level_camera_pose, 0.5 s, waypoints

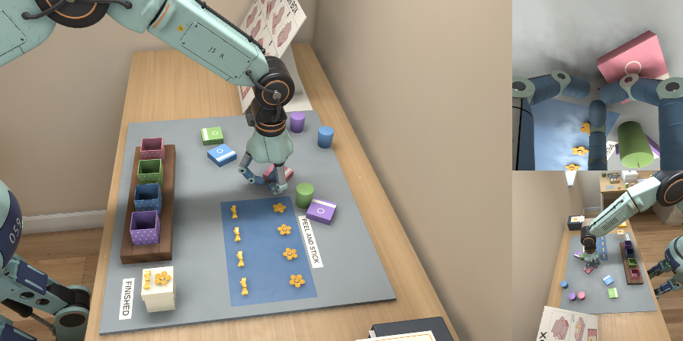R 34 654 703, 1 100 0, 100 -1 -8, 13, tips 0 -17 133, 10 6 128, -14 8 133. Base. Camera 673, 1 66 75, 100 -1 0
R508663426501600500600499492013t500500500i500500500m500500500 B500500500

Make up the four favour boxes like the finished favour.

R508658425501600500600499492021i510506508
